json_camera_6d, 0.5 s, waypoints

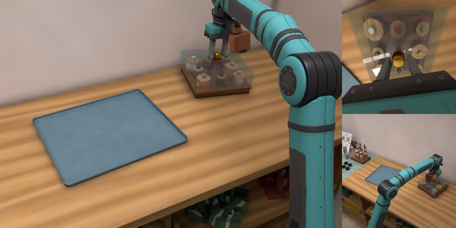R 177 -230 1385, -5 80 59, 90 -22 37, 42. Base. Camera 748, 4 -81 -59
{"arm": {"position": [0.177, -0.230, 1.385], "rotation": [-0.427, -0.552, 0.716, 0.903, -0.219, 0.370], "gripper": 0.042}, "base": [0.000, 0.000, 0.000]}

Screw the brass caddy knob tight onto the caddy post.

{"arm": {"position": [0.178, -0.231, 1.384], "rotation": [-0.936, -0.241, 0.255, 0.348, -0.539, 0.768], "gripper": 0.042}, "base": [0.000, 0.000, 0.000]}
